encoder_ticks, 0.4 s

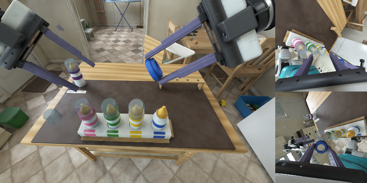R joints 95 57 -65 117 -50 65 -87, 366 -46 1172, 0 82 -58, -49 -50 -71, 56. L joints 67 55 -30 109 -61 95 94, 393 156 1129, 0 -71 -70, 57 -58 58, 72. Torso joints 343. Base. Head 0 46. Camera 150 0 1314, 70 0 -72, 0 -100 0
3128,2699,1309,3380,1484,2783,1057,56,2807,2672,1705,3292,1350,3129,3122,72,343,0,0,2048,2048,2570

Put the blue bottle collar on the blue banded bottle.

3171,2617,1281,3379,1367,2965,762,39,3097,2635,1422,3253,1287,3279,3392,75,343,0,0,2048,2048,2570
